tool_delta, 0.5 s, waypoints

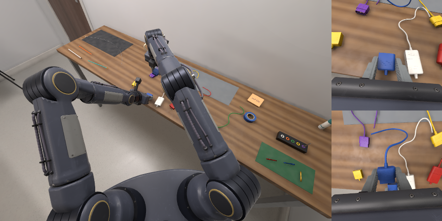R -52 562 668, 0 98 19, 85 10 -51, 38. L -108 672 570, 36 69 62, 87 0 -50, 38. Camera 709, 0 82 57, 100 0 0

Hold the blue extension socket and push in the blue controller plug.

R440510593489481497489 L500500500500500500489
